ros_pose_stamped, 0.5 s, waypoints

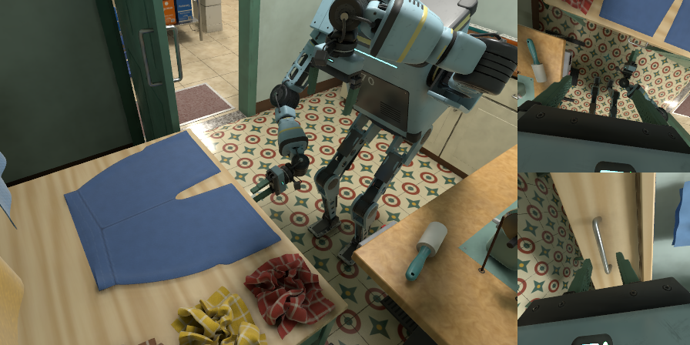R 575 -79 77, 97 -8 -24, 24 -2 97, 44. L 521 117 550, 1 0 -100, -1 -100 0, 110. Base. Camera 1137 569 974, -49 -55 -68, -77 63 4
right_pose: {position: {x: 0.5749, y: -0.0788, z: 0.0768}, orientation: {x: 0.579, y: 0.534, z: 0.418, w: 0.452}}
right_gripper: {position: 0.0442}
left_pose: {position: {x: 0.5205, y: 0.1167, z: 0.5495}, orientation: {x: 1.000, y: -0.003, z: 0.004, w: 0.002}}
left_gripper: {position: 0.1100}
base: {forward: 0.0000, left: 0.0000, turn_left: 0.000}

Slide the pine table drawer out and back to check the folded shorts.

right_pose: {position: {x: 0.5875, y: -0.0731, z: 0.0718}, orientation: {x: 0.576, y: 0.533, z: 0.421, w: 0.455}}
left_pose: {position: {x: 0.5202, y: 0.1173, z: 0.5500}, orientation: {x: 1.000, y: -0.003, z: 0.004, w: 0.002}}
base: {forward: 0.0003, left: 0.0000, turn_left: 0.000}
